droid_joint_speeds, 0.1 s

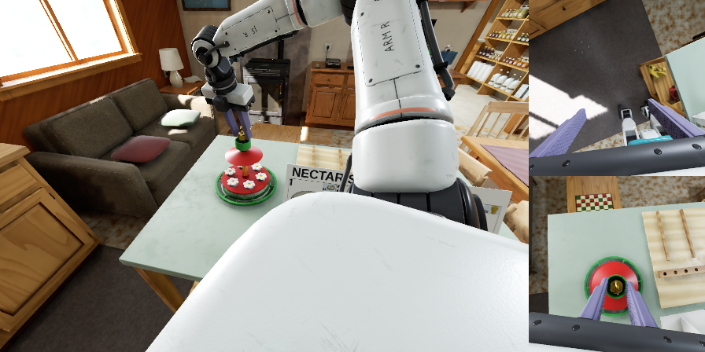R joints -24 133 6 91 -70 72 101, 442 -549 222, 0 -35 -94, -100 0 0, 37. L joints 145 24 -124 74 -42 99 -141, 464 177 409, 0 0 -100, 0 -100 0, 128. Torso joints 398. Base. Head -62 40. Camera 110 -75 526, 36 -68 -64, -88 -47 0

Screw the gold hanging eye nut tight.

[-0.01, -0.34, 0.16, -0.46, 0.43, 0.23, -0.65, 0.71, 0.00, 0.00, 0.00, 0.01, 0.00, 0.00, 0.00, 0.00, 0.000, 0.000, 0.000, 0.00, 0.00, 0.00]
